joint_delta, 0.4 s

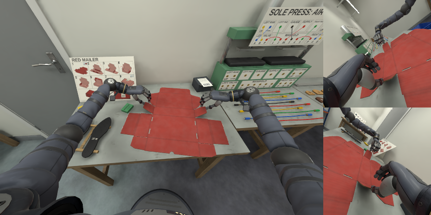R joints 49 35 -29 63 106 -80 -74, 617 -208 80, 9 45 -89, 16 87 46, 25, tips 15 26 125, 21 65 125, 4 66 125, -12 66 122, -28 68 109. L joints 51 32 -35 64 107 -75 -72, 622 157 80, 8 -46 -89, -14 87 -46, 26, tips 14 -25 125, 21 -66 125, 4 -65 126, -12 -66 122, -28 -68 109. Torso joints 631. Base. Head 6 46. Camera 129 8 544, 69 7 -72, 10 -99 0

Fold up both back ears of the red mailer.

R511502502533500502542490t503510498i500501500m500499500r500501500l500500500 L512501503532496501541488t503488498r500499500l500500500 B500500500
